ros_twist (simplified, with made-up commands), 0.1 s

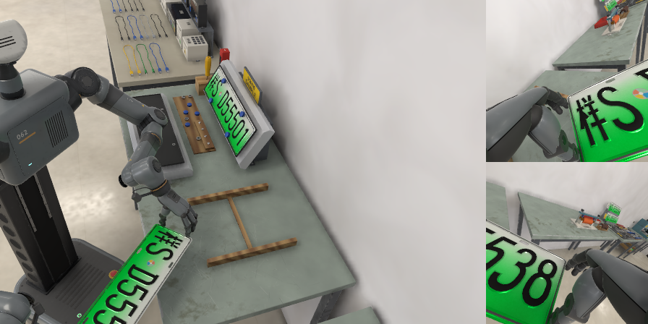R 583 -448 117, 1 16 -99, 100 -7 0, 81, tips 17 -2 124, 28 95 124, 6 95 125, -17 95 121. L 560 53 115, 2 -16 -99, -98 -19 1, 74, tips 12 -3 124, 28 -95 125, 6 -93 125, -17 -95 121. Base. Camera 1031 -623 1209, -26 68 -69, 89 44 9

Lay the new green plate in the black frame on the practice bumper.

right_twist: {linear: {x: 0.000, y: 0.000, z: 0.000}, angular: {x: 0.00, y: 0.00, z: 0.00}}
right_gripper: {position: 0.082}
right_thumb: {thumb_x: 0.000, thumb_y: 0.000, thumb_z: 0.000}
right_index: {index_x: 0.000, index_y: -0.006, index_z: 0.010}
right_middle: {middle_x: 0.000, middle_y: 0.000, middle_z: 0.000}
right_ring: {ring_x: 0.000, ring_y: 0.000, ring_z: 0.000}
left_twist: {linear: {x: 0.000, y: 0.000, z: 0.000}, angular: {x: 0.00, y: 0.00, z: 0.00}}
left_gripper: {position: 0.072}
left_thumb: {thumb_x: 0.000, thumb_y: 0.000, thumb_z: 0.000}
left_index: {index_x: 0.000, index_y: 0.000, index_z: 0.000}
left_middle: {middle_x: 0.000, middle_y: 0.000, middle_z: 0.000}
left_ring: {ring_x: 0.000, ring_y: 0.000, ring_z: 0.000}
cmd_vel: {linear: {x: -0.300, y: 0.000}, angular: {z: 0.01}}
